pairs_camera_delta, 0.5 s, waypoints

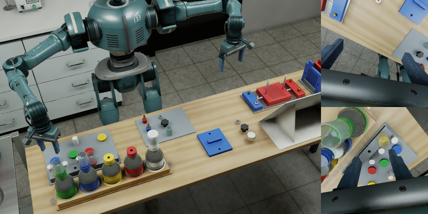R -440 167 1493, 3 73 69, -97 -15 20, 52. L 322 -199 1712, 3 73 68, -81 42 -41, 110. Base. Camera 2169, -3 -72 -69

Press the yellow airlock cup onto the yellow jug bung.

R: position x=-19 y=+64 z=+106 rotation rx=+0.3 ry=+0.1 rz=-0.1 grip=+1 | L: position x=+0 y=+1 z=+0 | base forward=+0 left=+0 turn_left=+0.0
